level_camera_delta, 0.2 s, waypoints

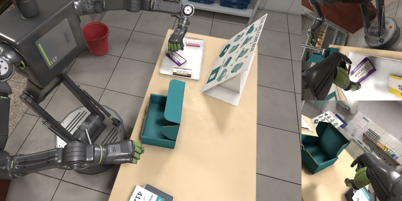R -57 786 288, 41 91 8, 89 -42 20, 27, tips 15 18 124, 15 76 125, 6 44 75, -10 40 66, -21 39 59. L 151 903 934, 22 94 -26, 77 0 64, 47, tips 16 -4 125, 15 -89 126, 6 -43 74, -10 -40 66, -21 -39 60. Base. Camera 1759, 0 83 55, 100 0 0

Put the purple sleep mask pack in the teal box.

R500500500500500500499t500500500i500500500m500500500r500500500l499500500 L500504500500500500501t500500500i500500500m500500499l500500499 B500500500
